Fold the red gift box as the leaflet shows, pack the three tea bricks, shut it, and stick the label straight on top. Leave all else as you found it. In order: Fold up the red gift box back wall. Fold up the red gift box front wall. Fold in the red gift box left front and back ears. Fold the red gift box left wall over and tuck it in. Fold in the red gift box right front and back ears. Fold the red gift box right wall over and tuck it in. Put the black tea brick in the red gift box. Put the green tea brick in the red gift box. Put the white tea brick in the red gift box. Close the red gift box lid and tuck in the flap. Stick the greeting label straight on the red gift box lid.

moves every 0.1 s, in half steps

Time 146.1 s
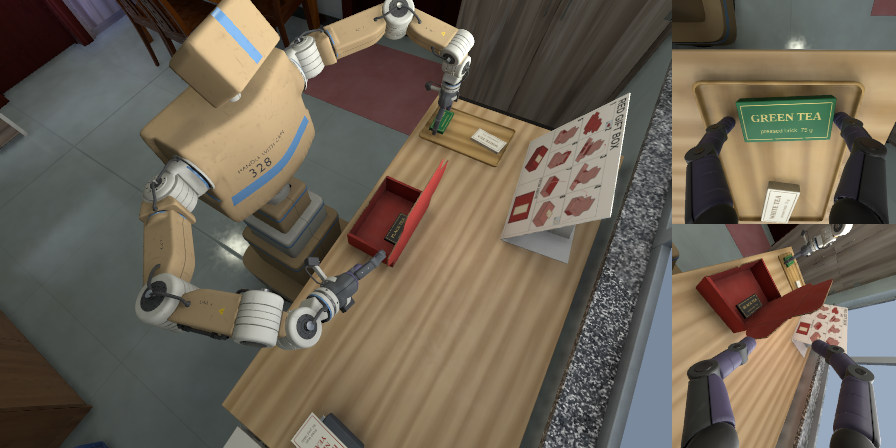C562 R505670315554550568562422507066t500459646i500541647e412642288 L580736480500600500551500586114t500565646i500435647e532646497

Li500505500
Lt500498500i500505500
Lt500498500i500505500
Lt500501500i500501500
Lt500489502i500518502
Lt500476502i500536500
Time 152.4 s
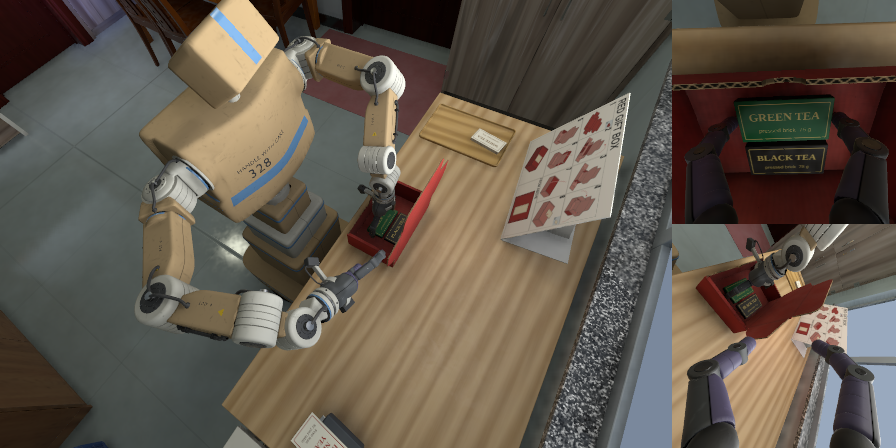C562 R505670315554549568562422507066t500459646i500541647e412642288 L518736375500600500554500584113t500566646i500436647e518641425

Lt500505500i500494500
Lt500502500i500497500
hold
Lt500499500
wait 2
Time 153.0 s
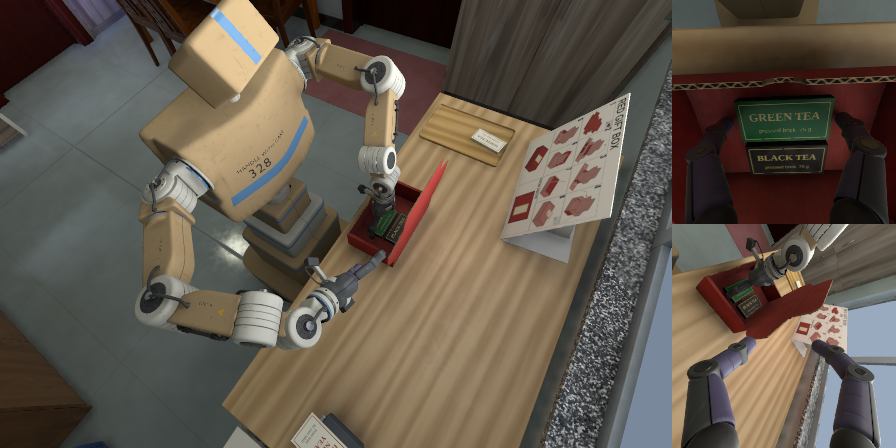C562 R505670315554549568562422507066t500459646i500541647e412642288 L518736375500600500554500584121t500569646i500432647e518641425

L498480504
L498458504
L498430504
L502414506t500494500i500506500
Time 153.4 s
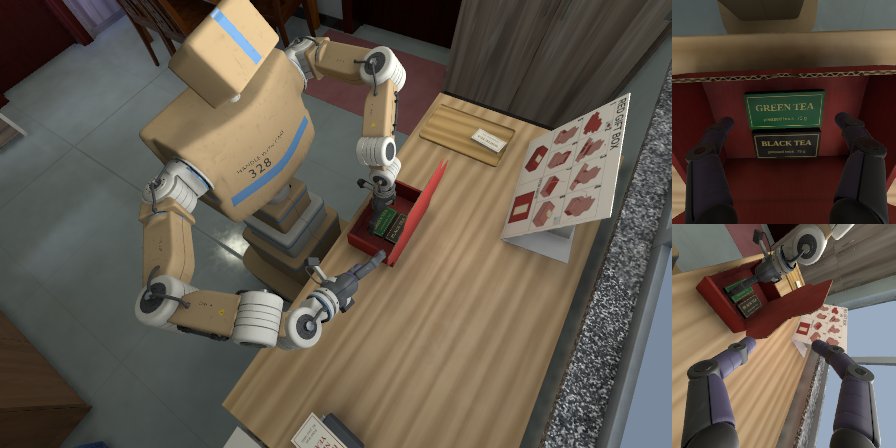C562 R505670315554549568562422507066t500459646i500541647e412642288 L518727375501600500554500584121t500569646i500432647e518637426

L518412518498502498500t500488500i500512500
L538420534496502494500i500512500
L566446558492504490500t500492500i500511500
L585472577488506488500t500495500i500512500e541472592
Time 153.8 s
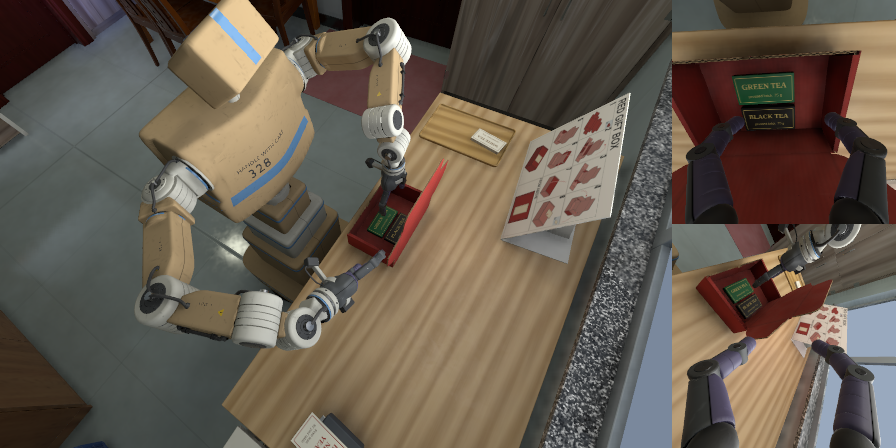C562 R505670315554549568562422507066t500459646i500541647e412642288 L528713383506600495556501583094t500556646i500446647e521627436

L595490587488506486500t500496500i500512500e543486602
L599494589488506484500t500495500i500505500e539498604
L599498587488508484500t500493500i500504500e533506604
L597500585486508484500i500501500e525512604
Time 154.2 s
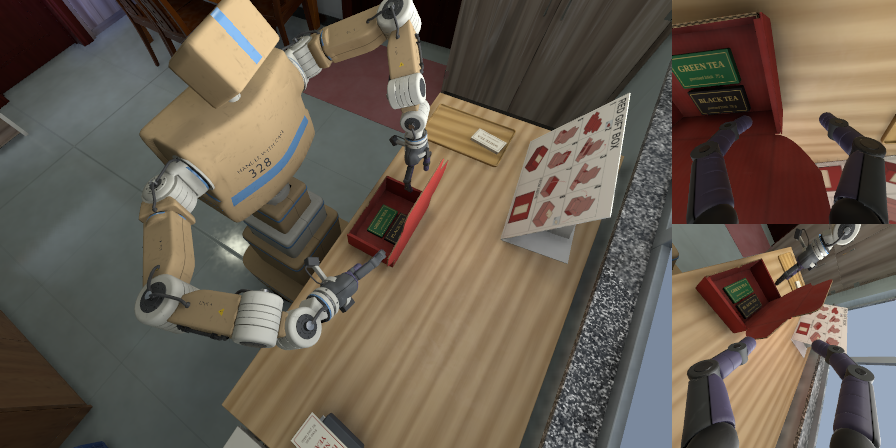C562 R505670315554549568562422507066t500459646i500541647e412642288 L549713401516598485560502580078t500549646i500454647e529625459

L597502587486506484500i500513499e519518604
L595502587486506482500t500499500i500502500e511522600
L597502583488506482500t500498500e509536594
L601502585488504484500i500495500
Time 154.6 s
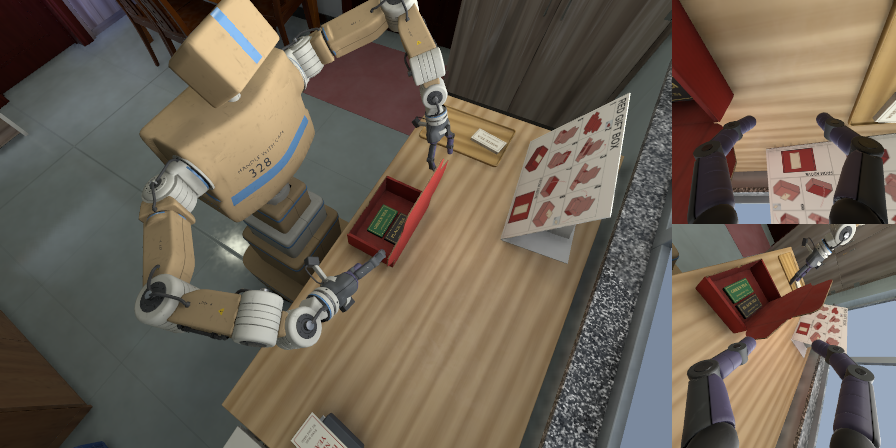C562 R505670315554550568562422507066t500459646i500541647e412642288 L570713417526593475564503577072t500546646i500458647e532630481

L599500581488504486500t500498500
L601498581490504484500e498544562
L599496579490504484500e498540546
L601498581490504486500e498532532
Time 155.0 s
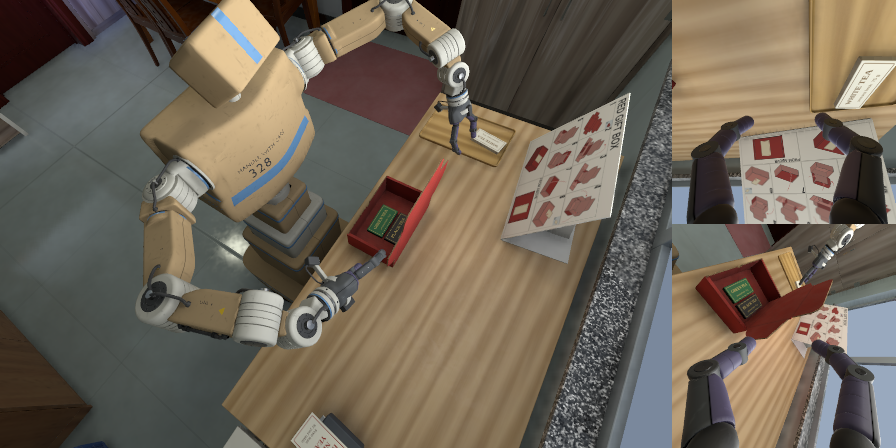C562 R505670315554550568562422507066t500459646i500541647e412642288 L591714434533589467567502575073t500545646i500456646e531638495

L601500579490504484500e500530520
L599502577490504484500e504534508
L588508571492504486500
L574512557494502488500
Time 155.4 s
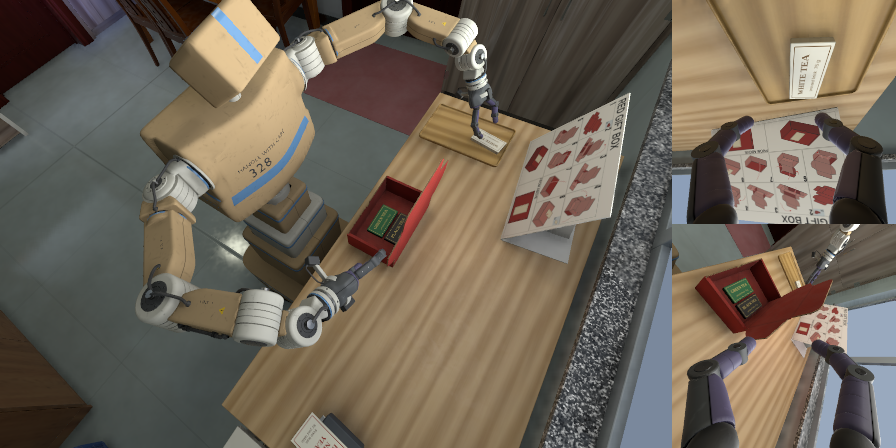C562 R505670315554550568562422507066t500459646i500541647e412642288 L611715449540583461569501572073t500545646i500456646e531644498

L550516536496502490500
L530518522
L510510508498500496500
hold
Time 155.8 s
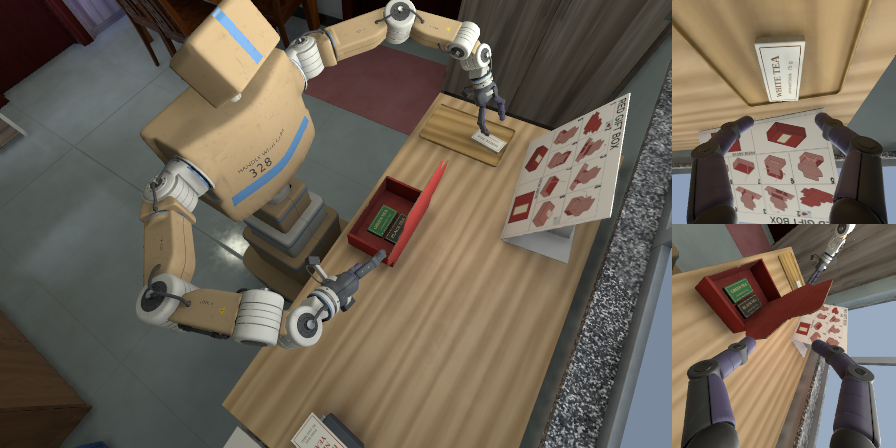C562 R505670315554550568562422507066t500459646i500541647e412642288 L617719454542581459570500572073t500545646i500456646e533648495

hold
L496496498
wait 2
R496498500 L496496496
R496498498 L494496494
